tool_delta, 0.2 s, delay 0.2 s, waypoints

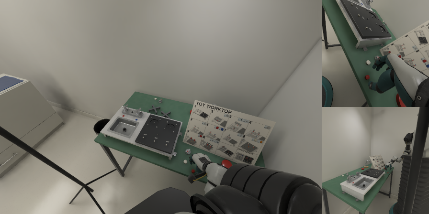R 182 706 258, 0 100 0, -22 0 98, 42, tips 15 18 124, 24 75 125, 7 76 125, -10 40 66, -21 39 60. Base. Head -30 44. Camera 1568, 0 69 72, 100 0 0

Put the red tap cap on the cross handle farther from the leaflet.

R500501524500500500492t500504500i500496500m500495500r500500500l500500500 B500500500 E501500
